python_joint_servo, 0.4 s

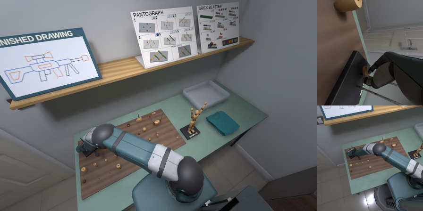R joints -40 78 69 -16 -59, 628 443 59, 64 -14 -76, 12 99 -9, 5, tips 16 33 124, 15 62 127, 7 45 64. Torso joints 755. Base. Head -28 47. Camera 11 136 947, 61 -32 -73, -46 -89 0
arm.servo_j([-0.692, 1.356, 1.212, -0.281, -1.038])
arm.gripper.move(0.005)
arm.move_thumb(0.016, 0.033, 0.124)
arm.move_index(0.015, 0.062, 0.127)
arm.move_middle(0.007, 0.045, 0.064)
torso.move(0.755)
base.move(0.000, 0.000, 0.000)
head.move(-0.481, 0.818)

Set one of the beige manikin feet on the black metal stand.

arm.servo_j([-0.693, 1.401, 1.172, -0.287, -1.038])
arm.gripper.move(0.000)
arm.move_thumb(0.017, 0.045, 0.121)
arm.move_index(0.017, 0.049, 0.123)
arm.move_middle(0.007, 0.045, 0.063)
